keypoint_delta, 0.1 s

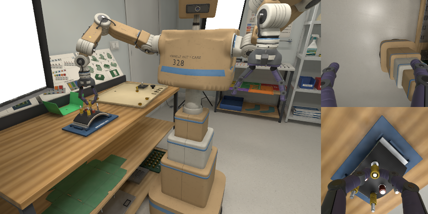R -414 370 991, 0 100 0, 97 0 24, 10, tips 0 -13 145, 0 14 146. L 323 200 589, 0 100 0, -90 0 45, 126, tips 0 75 146, 0 -74 147. Base. Camera 485, -1 38 93, 100 2 0

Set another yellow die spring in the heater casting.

R500506500510500502489500497t500512495i500482492 L500500500500500500500500500
